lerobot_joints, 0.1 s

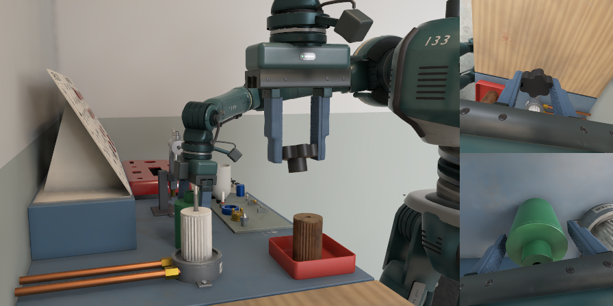R joints 80 21 -92 69 -101 77 -144, 574 -106 951, 10 2 -99, -23 97 0, 95. L joints 121 45 -122 79 -67 86 119, 525 318 1144, -1 0 -100, 100 4 -1, 44. Torso joints 483. Base. Camera 733 782 1216, -26 -95 -15, -96 26 0
{"right_j1.pos": 79.7, "right_j2.pos": 20.6, "right_j3.pos": -91.7, "right_j4.pos": 68.5, "right_j5.pos": -100.6, "right_j6.pos": 76.9, "right_j7.pos": -144.3, "right_grip.pos": 86, "left_j1.pos": 121.2, "left_j2.pos": 45.4, "left_j3.pos": -122.5, "left_j4.pos": 79.5, "left_j5.pos": -67.0, "left_j6.pos": 86.0, "left_j7.pos": 119.5, "left_grip.pos": 40, "t1.pos": 483.3, "forward.pos": 0.0, "left.pos": 0.0, "turn_left.pos": 0.0}

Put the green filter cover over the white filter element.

{"right_j1.pos": 79.7, "right_j2.pos": 20.7, "right_j3.pos": -91.7, "right_j4.pos": 68.6, "right_j5.pos": -100.5, "right_j6.pos": 76.9, "right_j7.pos": -144.3, "right_grip.pos": 60, "left_j1.pos": 121.2, "left_j2.pos": 45.4, "left_j3.pos": -122.5, "left_j4.pos": 79.5, "left_j5.pos": -67.0, "left_j6.pos": 86.0, "left_j7.pos": 119.5, "left_grip.pos": 30, "t1.pos": 483.3, "forward.pos": -0.1, "left.pos": 0.0, "turn_left.pos": 0.0}
